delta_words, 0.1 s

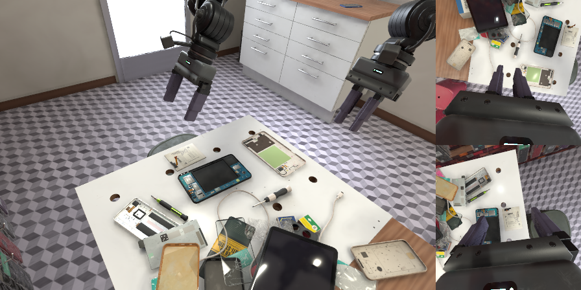R -81 337 524, -39 88 -29, -60 0 80, 94. L 291 293 420, -35 90 -26, -61 0 80, 24. Camera 520, 3 66 75, 100 -5 0

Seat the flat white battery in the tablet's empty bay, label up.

R down 25 tipaway 0 L down 26 near 1
